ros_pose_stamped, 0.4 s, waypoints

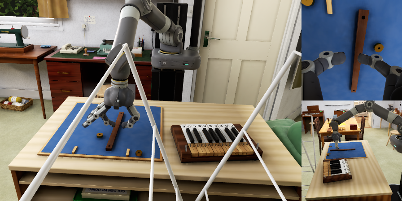R 717 -215 66, -1 -5 -100, 0 -100 5, 23, tips 0 -24 158, 30 125 157, 0 22 160, -30 124 158. Base. Camera 1553 -67 570, -91 -3 -42, -4 100 3
pose: {position: {x: 0.7171, y: -0.2147, z: 0.0658}, orientation: {x: 1.000, y: -0.002, z: -0.004, w: 0.023}}
gripper: {position: 0.0231}
thumb: {thumb_x: 0.0000, thumb_y: -0.0243, thumb_z: 0.1583}
index: {index_x: 0.0303, index_y: 0.1250, index_z: 0.1568}
middle: {middle_x: 0.0000, middle_y: 0.0221, middle_z: 0.1599}
ring: {ring_x: -0.0303, ring_y: 0.1238, ring_z: 0.1576}
base: {forward: 0.0000, left: 0.0000, turn_left: 0.000}

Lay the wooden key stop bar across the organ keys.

pose: {position: {x: 0.7157, y: -0.2391, z: 0.0416}, orientation: {x: 1.000, y: -0.009, z: -0.001, w: 0.027}}
gripper: {position: 0.0232}
thumb: {thumb_x: 0.0000, thumb_y: -0.0241, thumb_z: 0.1583}
index: {index_x: 0.0303, index_y: 0.1248, index_z: 0.1562}
middle: {middle_x: 0.0000, middle_y: 0.0222, middle_z: 0.1606}
ring: {ring_x: -0.0303, ring_y: 0.1241, ring_z: 0.1576}
